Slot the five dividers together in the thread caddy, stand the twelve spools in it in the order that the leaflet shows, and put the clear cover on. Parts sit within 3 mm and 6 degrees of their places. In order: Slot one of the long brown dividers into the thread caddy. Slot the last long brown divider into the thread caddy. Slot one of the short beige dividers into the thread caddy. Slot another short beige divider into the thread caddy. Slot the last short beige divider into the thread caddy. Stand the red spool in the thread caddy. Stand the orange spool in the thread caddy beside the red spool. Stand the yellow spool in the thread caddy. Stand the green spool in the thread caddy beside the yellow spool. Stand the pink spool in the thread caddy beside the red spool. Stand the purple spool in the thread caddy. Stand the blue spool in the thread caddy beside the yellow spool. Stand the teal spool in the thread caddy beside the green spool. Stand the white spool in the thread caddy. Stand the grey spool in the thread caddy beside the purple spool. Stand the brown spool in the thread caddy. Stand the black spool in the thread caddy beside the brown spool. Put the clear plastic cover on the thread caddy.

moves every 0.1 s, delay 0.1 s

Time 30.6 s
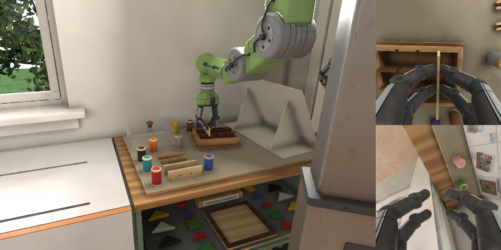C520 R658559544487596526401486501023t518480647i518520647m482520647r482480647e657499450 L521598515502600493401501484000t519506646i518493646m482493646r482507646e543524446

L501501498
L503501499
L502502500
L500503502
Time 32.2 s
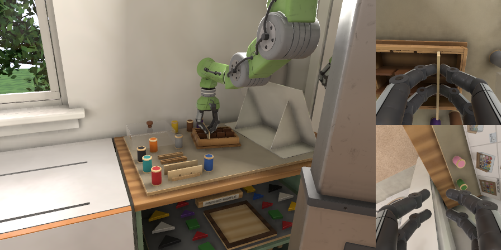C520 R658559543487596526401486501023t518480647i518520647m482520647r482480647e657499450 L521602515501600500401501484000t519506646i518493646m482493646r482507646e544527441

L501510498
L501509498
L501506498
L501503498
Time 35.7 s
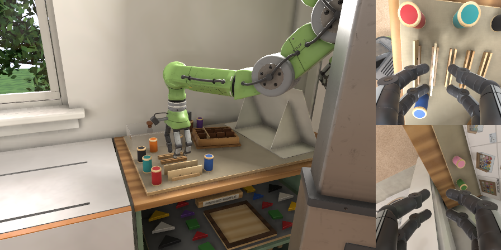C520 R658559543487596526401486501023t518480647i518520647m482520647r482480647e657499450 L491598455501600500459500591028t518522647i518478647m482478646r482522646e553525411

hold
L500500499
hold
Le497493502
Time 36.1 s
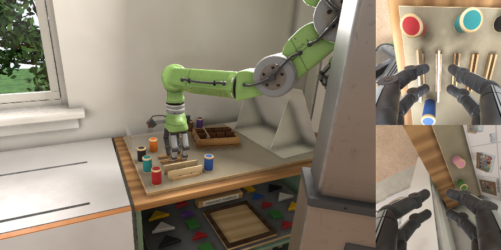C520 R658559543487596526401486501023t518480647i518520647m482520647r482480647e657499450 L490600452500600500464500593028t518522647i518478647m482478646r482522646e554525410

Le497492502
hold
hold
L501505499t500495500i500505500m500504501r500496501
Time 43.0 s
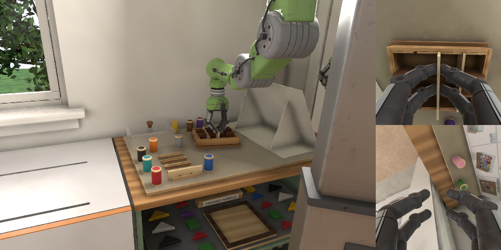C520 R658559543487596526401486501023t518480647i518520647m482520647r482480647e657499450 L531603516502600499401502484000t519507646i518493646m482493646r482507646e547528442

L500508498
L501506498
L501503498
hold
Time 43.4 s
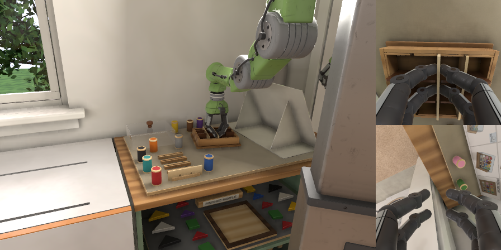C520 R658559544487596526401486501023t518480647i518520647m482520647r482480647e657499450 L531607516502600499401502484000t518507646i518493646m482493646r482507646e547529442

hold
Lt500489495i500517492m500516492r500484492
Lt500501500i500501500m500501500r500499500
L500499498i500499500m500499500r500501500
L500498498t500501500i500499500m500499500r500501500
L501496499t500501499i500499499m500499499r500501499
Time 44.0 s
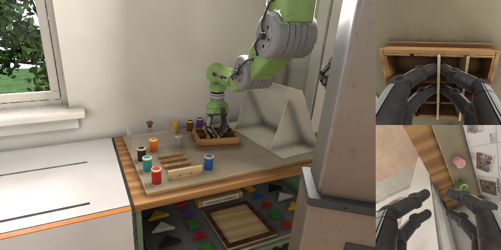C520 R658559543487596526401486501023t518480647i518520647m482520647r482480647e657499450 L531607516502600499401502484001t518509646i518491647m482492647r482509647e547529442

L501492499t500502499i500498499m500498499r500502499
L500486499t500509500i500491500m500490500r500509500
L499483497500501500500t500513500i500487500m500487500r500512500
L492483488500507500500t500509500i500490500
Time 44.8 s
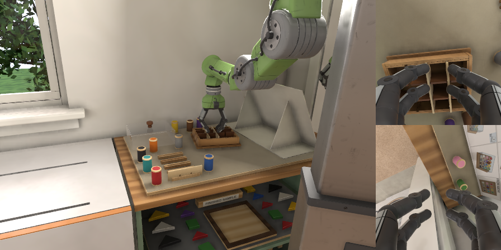C520 R658559543487596526401486501023t518480647i518520647m482520647r482480647e657499450 L525598508502600499400502500027t518521646i518478646m482479646r482522646e546528435

L476499465500520499500
L476499465500520499500
L477500464500520499500
L478500463500520499500
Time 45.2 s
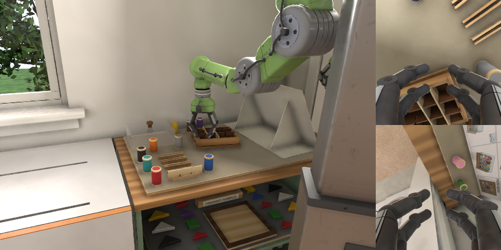C520 R658559543487596526401486501023t518480647i518520647m482520647r482480647e657499450 L514598494504600499404504529027t518522646i518478646m482478646r482522646e546528425

L480500462500520500500
L482500461501520501500
L483500461501520501500
L485500460500520501500
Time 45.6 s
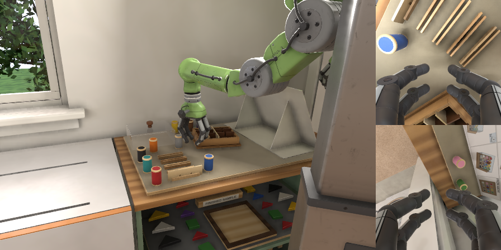C520 R658559543487596526401486501023t518480647i518520647m482520647r482480647e657499450 L505598478505600499417504556027t518522646i518478646m482478646r482522646e548528417

L486499460500519502500
L487500459501520502500
L488500459501520502500
L489500459500520502500
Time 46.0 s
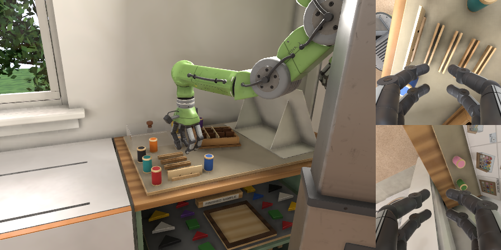C520 R658559543487596526401486501023t518480647i518520647m482520647r482480647e657499450 L499598462503600500437502577027t518522646i518478646m482478646r482522646e554527410

L491501461500519502500
L493504469500515502500
L495506478500511502500
L498505488499506501500
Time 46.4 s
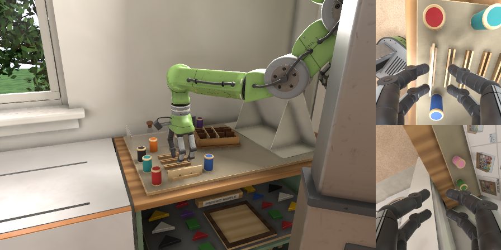C520 R658559543487596526401486501023t518480647i518520647m482520647r482480647e657499450 L494599446501600501459500591027t518522646i518478646m482478646r482522646e559525407

hold
L500500499
hold
L500500499t500499500i500502500m500502500r500498500
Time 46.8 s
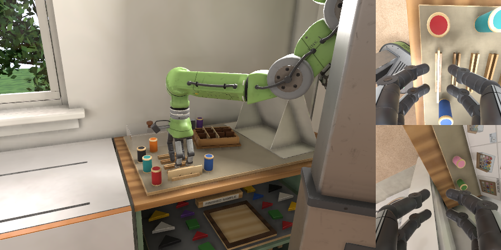C520 R658559543487596526401486501023t518480647i518520647m482520647r482480647e657499450 L494601443500600500464500593027t518522646i518478646m482478646r482522646e560525406

L500505499t500496500i500505500m500504500r500496500
L500511499m500504500
L500515498t500496500i500505500m500504500r500496500
L500517498t500496500i500505500m500504500r500496500
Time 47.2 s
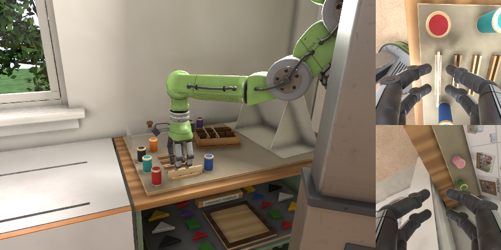C520 R658559543487596526401486501023t518480647i518520647m482520647r482480647e657499450 L494604443500600500464500593019t518518646i518482646m482482646r482519646e560526407

L500515499i500505500m500504500r500496500
L500512499t500496500i500505500m500504500r500496500
L501507499t500496500i500505500m500504500r500496500
Li500505500m500504500r500496500
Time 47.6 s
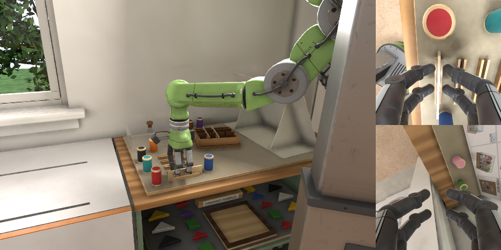C520 R658559543487596526401486501023t518480647i518520647m482520647r482480647e657499450 L494610443500600500464500593009t518513646i518488647m482486646r482514646e559528407

Lt500496500i500505500m500505500r500496500
L500500499i500505500m500505500r500496500
L500500499t500496500i500504500m500505500r500496500
Lt500502500i500500499m500505500r500496500
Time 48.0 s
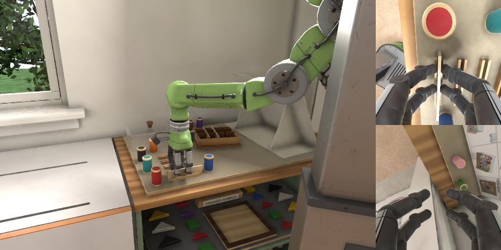C520 R658559543487596526401486501023t518480647i518520647m482520647r482480647e657499450 L494610443500600500464500593001t518510646i518492647m482491647r482510646e559528407

Lt500496498i500508496m500507497r500494497
L500499499t500487494i500520489m500518490r500482491
L500492499t500479489i500530482m500527482r500472483
L500483501500499500500t500479488i500531481m500529481r500470481
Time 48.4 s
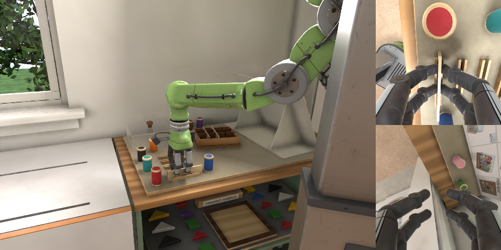C520 R658559543487596526401486501023t518480647i518520647m482520647r482480647e657499450 L494610443500600500464500593000t518509646i518494646m482494646r482509646e559528407

L501474510500494500500i500530481m500528482
L502469520500489500500t500480489
L503471528499485499500r500471483
L503477533499483499500
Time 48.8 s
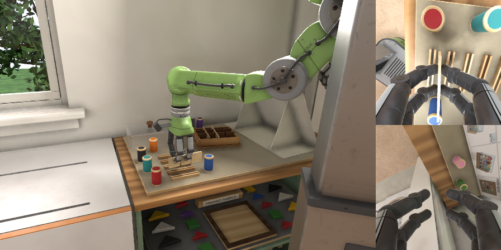C520 R658559543487596526401486501023t518480647i518520647m482520647r482480647e657499450 L494599449500600500454500589000t518508645i518494646m482494646r482508645e559526407

L505483536499482499500
L508486537500482499500
L512490537500482499500
L515494538500482499500
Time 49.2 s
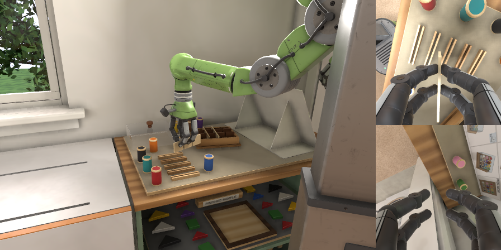C520 R658559543487596526401486501023t518480647i518520647m482520647r482480647e657499450 L497592465501600498432502573000t518508645i518494646m482494646r482508645e552526411

L519498539500482499500
L522500539500482499500
L525501537500481499500
L527501536500481500500
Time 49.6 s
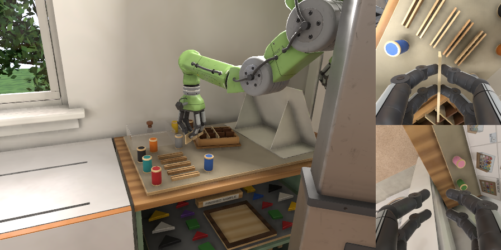C520 R658559543487596526401486501023t518480647i518520647m482520647r482480647e657499450 L505592482502600497415503553000t518508645i518494646m482494646r482508645e548527418

L529501534501482500500
L531501533501482500500
L532502531501482500500
L533501531501482501500
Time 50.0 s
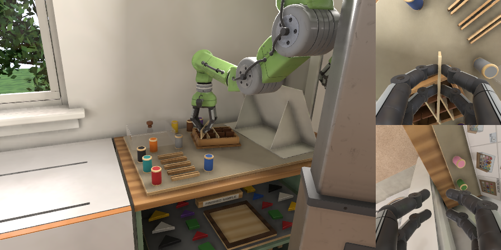C520 R658559543487596526401486501023t518480647i518520647m482520647r482480647e657499450 L518593497502600497404503528000t518508645i518494646m482494646r482508645e547529426

L533501530501482501500
L533501529502481501500
L533502528502482501500
L531503526501483501500
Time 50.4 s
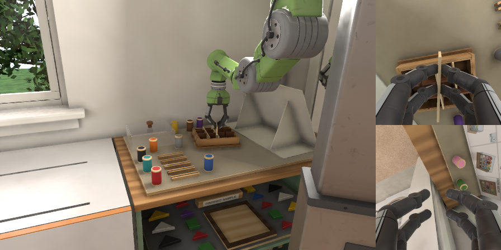C520 R658559543487596526401486501023t518480647i518520647m482520647r482480647e657499450 L532594510501600499400501501000t518508645i518494646m482494646r482508645e548529434

L524504519501487500500
L515506512501491500500
L507504505
hold
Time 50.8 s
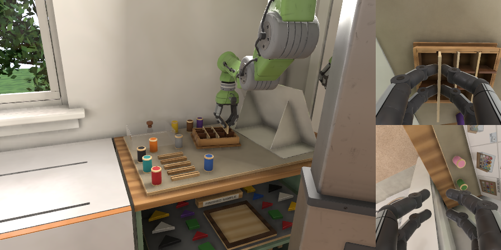C520 R658559544487596526401486501023t518480647i518520647m482520647r482480647e657499450 L541596518500600499401500484000t518508645i518494646m482494646r482508645e550530441

L500499498501500500500
hold
L500500499
L500502500497500499500
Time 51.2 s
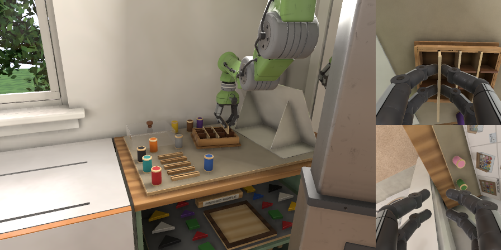C520 R658559543487596526401486501023t518480647i518520647m482520647r482480647e657499450 L541596518500600500401500484000t518508645i518494646m482494646r482508645e550530441

L500503501494499498500
L500504501495499499500i500529482m500527483r500471482
L500504500497500500500
L500504499
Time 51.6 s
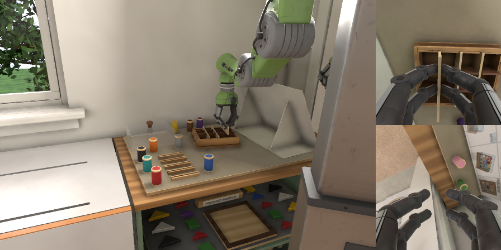C520 R658559544487596526401486501023t518480647i518520647m482520647r482480647e657499450 L541598518501600493401500483000t518508645i518494646m482494646r482508645e550528445

L500502499
L501501498
L502501499
L501502501
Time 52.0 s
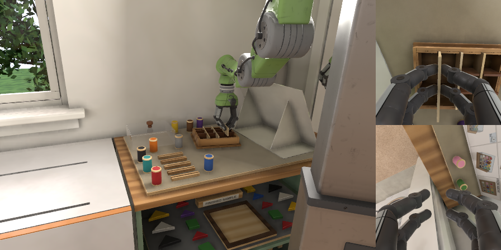C520 R658559543487596526401486501023t518480647i518520647m482520647r482480647e657499450 L541600518501600493401500484000t518508645i518494646m482494646r482508645e550528446

L500503502
L499502501502500500500
L499502499503500500500
L500501498503500500500
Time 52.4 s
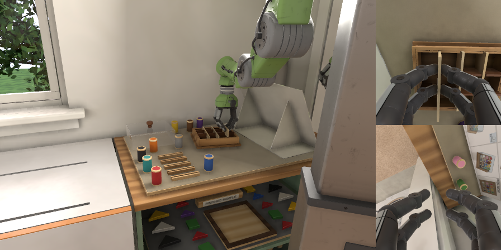C520 R658559543487596526401486501023t518480647i518520647m482520647r482480647e657499450 L541601519501600494401500484000t519508645i518494646m482494646r482508645e550529446

L502500498503500501500
L502501497503500501500
L501502496504500501500
hold
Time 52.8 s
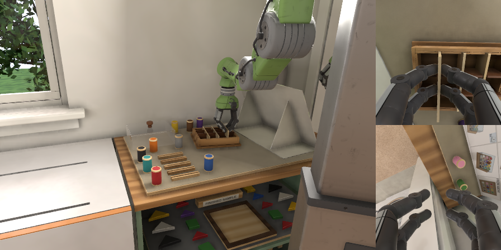C520 R658559543487596526401486501023t518480647i518520647m482520647r482480647e657499450 L541602518500600498401500484000t518508645i518494646m482494646r482508645e550530443

L500500498
hold
hold
L500503499
L500507499
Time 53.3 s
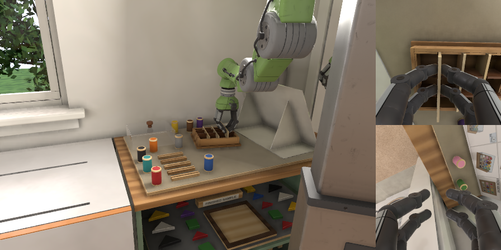C520 R658559543487596526401486501023t518480647i518520647m482520647r482480647e657499450 L541602518500600500401500484000t518508645i518494646m482494646r482508645e550531442

L501509498
L501510498
L500508499
L500506499
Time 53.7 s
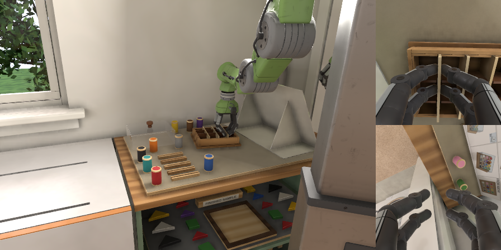C520 R658559543487596526401486501023t518480647i518520647m482520647r482480647e657499450 L541607518500600500401500484000t518508645i518494646m482494646r482508645e550532442

L500503498
hold
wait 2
Lt500489495i500515493m500515493r500484493
L500500498t500499500i500501500m500501500r500499500
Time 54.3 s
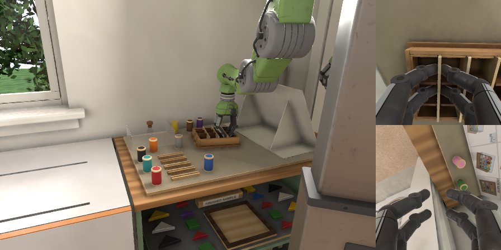C520 R658559543487596526401486501023t518480647i518520647m482520647r482480647e657499450 L541608518500600500401500484000t518508646i518494646m482494646r482508646e550532442

Lt500501500i500499500m500499500r500501500
L501500498t500502500i500499500m500499500r500501500
L501497499t500502499i500499499m500499499r500502499
L500492499t500502499i500498499m500498499r500502499
L500486499t500509500i500489500m500489500r500509500
L499483497r500509501
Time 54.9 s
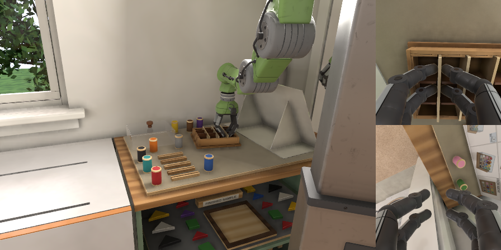C520 R658559544487596526401486501023t518480647i518520647m482520647r482480647e657499450 L541606518500600500401500484004t518511645i518491646m482491646r482511645e550532442

L490482488t500506501i500491501m500491501
L479485478
L469490468
L463494462
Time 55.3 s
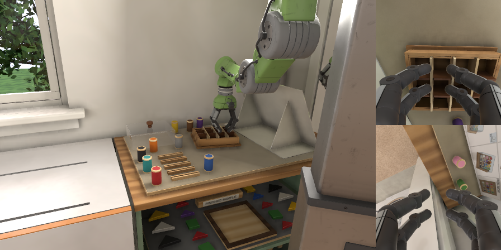C520 R658559543487596526401486501023t518480647i518520647m482520647r482480647e657499450 L537600514500600500401500484023t518520646i518481647m482481646r482520646e549532437

L462497459
L462499458499500500500
L463500457
L463500457
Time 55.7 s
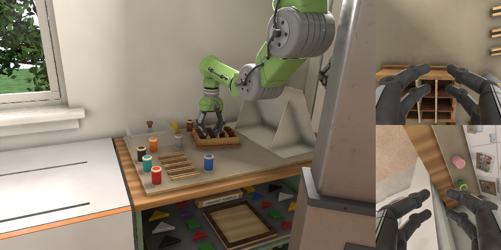C520 R658559543487596526401486501023t518480647i518520647m482520647r482480647e657499450 L521598498501600501401501484023t518520646i518480647m482480647r482520646e548533425

L464499456
L465498455
L466498454
L467498453
